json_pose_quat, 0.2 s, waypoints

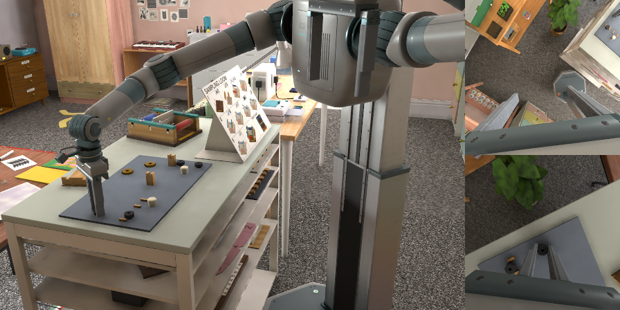R 744 -198 25, 0 0 -100, 18 -98 0, 26. L 384 421 495, 0 -1 -100, 0 -100 1, 128. Base. Camera 924 1087 698, -41 -83 -38, -89 45 -2
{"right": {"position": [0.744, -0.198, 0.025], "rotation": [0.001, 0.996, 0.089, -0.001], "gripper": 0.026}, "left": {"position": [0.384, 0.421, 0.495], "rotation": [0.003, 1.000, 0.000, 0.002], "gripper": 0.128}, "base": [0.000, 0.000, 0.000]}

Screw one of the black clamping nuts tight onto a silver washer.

{"right": {"position": [0.734, -0.210, 0.074], "rotation": [-0.001, 0.986, 0.167, 0.001], "gripper": 0.001}, "left": {"position": [0.384, 0.420, 0.495], "rotation": [-0.001, 1.000, 0.000, -0.001]}}
